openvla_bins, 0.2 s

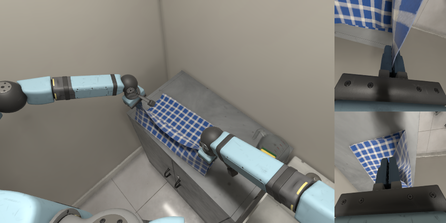R 171 170 768, 17 49 85, -71 66 -24, 2. L -142 -32 972, 10 47 88, -66 69 -30, 2. Camera 1839, -8 -54 -84

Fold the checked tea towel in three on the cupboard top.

128 128 128 128 128 128 1 128 128 128 128 128 128 1
